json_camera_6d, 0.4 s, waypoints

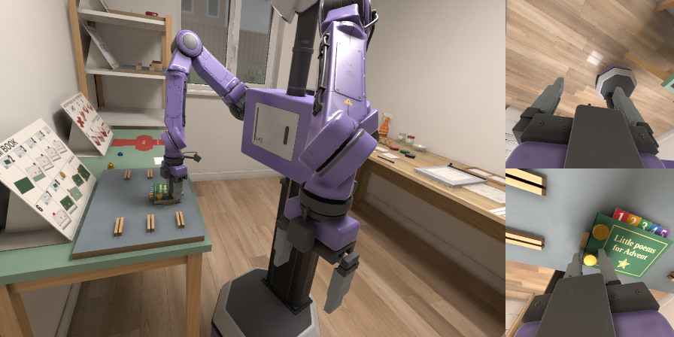R -290 94 951, -11 92 38, -73 -33 59, 33. L 82 169 400, -10 92 38, -62 -36 70, 94. Base. Camera 1294, 10 -92 -38
{"right": {"position": [-0.290, 0.094, 0.951], "rotation": [-0.672, 0.214, -0.709, -0.733, -0.331, 0.595], "gripper": 0.033}, "left": {"position": [0.082, 0.169, 0.400], "rotation": [-0.780, 0.161, -0.604, -0.616, -0.360, 0.700], "gripper": 0.094}, "base": [0.000, 0.000, 0.000]}

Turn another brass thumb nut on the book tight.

{"right": {"position": [-0.290, 0.094, 0.952], "rotation": [0.315, 0.398, -0.862, -0.943, 0.027, -0.332], "gripper": 0.033}, "left": {"position": [0.082, 0.169, 0.400], "rotation": [-0.781, 0.161, -0.604, -0.616, -0.360, 0.701], "gripper": 0.094}, "base": [0.000, 0.000, 0.000]}
